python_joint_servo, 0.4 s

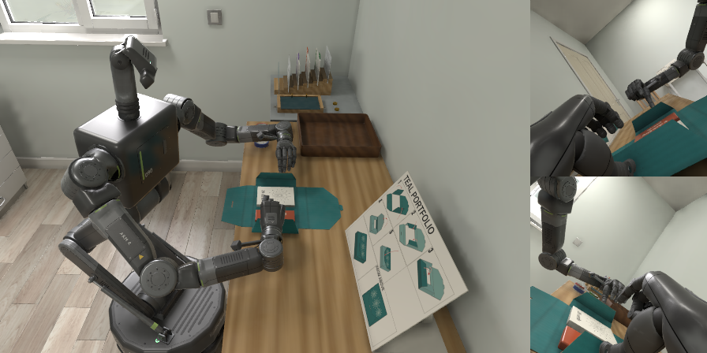R joints 55 15 -52 68 134 -73 -86, 447 82 85, -29 76 -59, -21 55 81, 40, tips 15 9 124, 15 84 125, 6 44 75, -10 40 66, -21 39 60. L joints 4 45 17 92 129 -80 -78, 409 322 75, 28 -72 -64, -23 60 -77, 46, tips 15 -17 124, 21 -77 125, 4 -77 125, -13 -78 121, -27 -80 110. Torso joints 229. Base. Camera 771 -752 907, -30 74 -61, 93 38 1
right.servo_j([0.962, 0.259, -0.900, 1.191, 2.341, -1.281, -1.495])
right.gripper.move(0.040)
right.move_thumb(0.015, 0.009, 0.124)
right.move_index(0.015, 0.084, 0.125)
right.move_middle(0.006, 0.044, 0.075)
right.move_ring(-0.010, 0.040, 0.066)
right.move_little(-0.021, 0.039, 0.060)
left.servo_j([0.074, 0.786, 0.288, 1.600, 2.256, -1.400, -1.361])
left.gripper.move(0.046)
left.move_thumb(0.015, -0.017, 0.124)
left.move_index(0.021, -0.077, 0.125)
left.move_middle(0.004, -0.077, 0.125)
left.move_ring(-0.013, -0.078, 0.121)
left.move_little(-0.027, -0.080, 0.110)
torso.move(0.229)
base.move(0.000, 0.000, 0.000)

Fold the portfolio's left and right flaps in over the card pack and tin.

right.servo_j([0.960, 0.262, -0.899, 1.195, 2.342, -1.281, -1.495])
right.gripper.move(0.039)
right.move_thumb(0.015, 0.010, 0.125)
right.move_index(0.015, 0.085, 0.125)
left.servo_j([0.068, 0.784, 0.292, 1.605, 2.257, -1.399, -1.360])
left.gripper.move(0.045)
left.move_thumb(0.016, -0.018, 0.124)
left.move_ring(-0.013, -0.077, 0.121)
